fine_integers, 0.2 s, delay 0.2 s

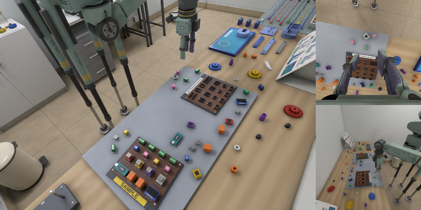R 597 115 169, -1 0 -100, -12 99 1, 50. Base. Camera 931 -441 570, -47 47 -75, 78 61 -10
59684,11492,16944,1922,-31289,-77,4958,0,0,0

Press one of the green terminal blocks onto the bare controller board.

60760,10776,11171,2073,-31366,-24,2631,1,-4,0
